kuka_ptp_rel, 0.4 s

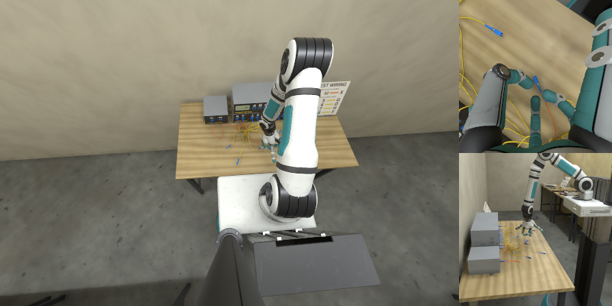R joints 7 49 120 -52 25 -25, 432 -128 67, -13 -32 -94, 36 87 -34, 24, tips 0 -20 133, 113 -36 129, 12 16 133, -12 16 132, -112 -36 130. Torso joints 867. Base. Camera 3 182 950, 41 -3 -91, -8 -100 0

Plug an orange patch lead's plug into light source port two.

PTP_REL {A1 -5.14, A2 -2.64, A3 8.01, A4 -29.04, A5 -2.56, A6 8.51}
